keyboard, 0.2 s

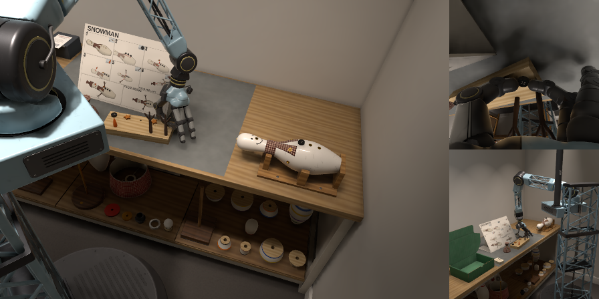R -142 926 1026, -20 95 -23, 76 1 -64, 17, tips 0 -22 157, 30 114 166, 0 17 159, -30 114 166. Base. Camera 961, 7 71 70, 100 -10 0

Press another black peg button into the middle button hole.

> r7 s1 x15 thumb 0 -1 1 index 0 -5 3 middle 0 3 2 ring 0 -5 3
